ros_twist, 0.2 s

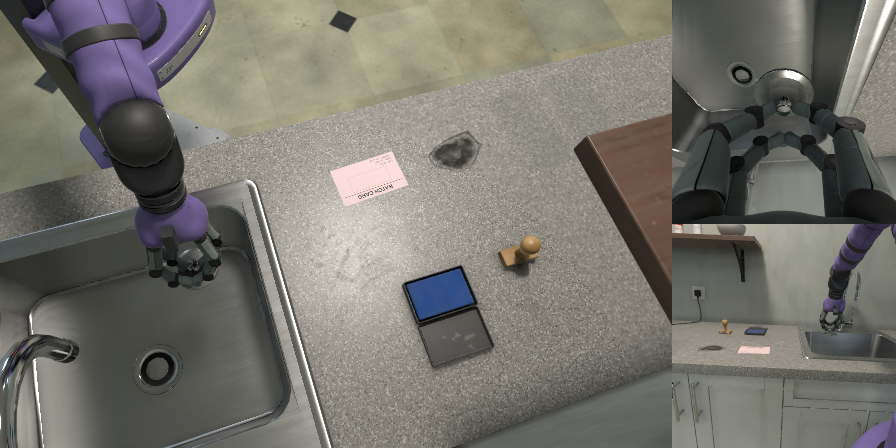R 511 -400 1002, 24 -29 -93, 77 64 0, 14, tips 18 -15 146, 18 16 146, -18 6 142, -18 -6 142. Camera 757 -500 1705, -12 36 -93, 89 46 6

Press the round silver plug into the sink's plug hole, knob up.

twist: {linear: {x: -0.096, y: -0.202, z: -0.060}, angular: {x: 0.01, y: 0.00, z: -0.18}}
gripper: {position: 0.000}
thumb: {thumb_x: 0.000, thumb_y: 0.000, thumb_z: 0.000}
index: {index_x: 0.000, index_y: 0.000, index_z: 0.000}
middle: {middle_x: 0.000, middle_y: 0.000, middle_z: 0.000}
ring: {ring_x: 0.000, ring_y: 0.000, ring_z: 0.000}
